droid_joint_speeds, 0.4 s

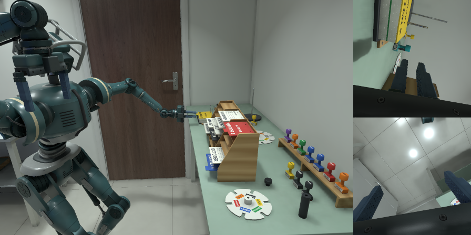R joints -8 136 37 88 -42 109 -154, 356 -323 447, 0 0 -100, 0 100 0, 110. L joints 30 88 -73 78 -73 -37 84, 479 678 82, 94 32 -8, 8 3 100, 17. Torso joints 323. Base. Camera 878 -765 594, -33 88 -33, 94 33 -4

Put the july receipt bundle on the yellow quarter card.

[0.00, 0.00, 0.00, 0.00, 0.00, 0.00, 0.00, 0.00, 0.10, -0.10, 0.16, 0.60, 0.83, -0.14, -1.15, 0.85, 0.000, 0.000, 0.000, 0.000]
